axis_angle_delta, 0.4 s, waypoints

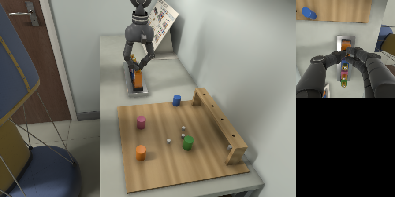R 651 131 137, -1 -1 -100, -96 -27 1, 0, tips 0 -10 174, 15 9 174, -15 10 174. Base. Camera 739 -586 531, -4 78 -62, 99 9 5

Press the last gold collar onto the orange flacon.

position: 0.4 0.0 -0.5; rotation: 0.01 -1.00 0.06 0.4; thumb: 0.0 2.6 -1.5; index: 0.0 -1.8 -0.7; middle: 0.0 -1.8 -0.7
base: 0.0 0.0 0.0
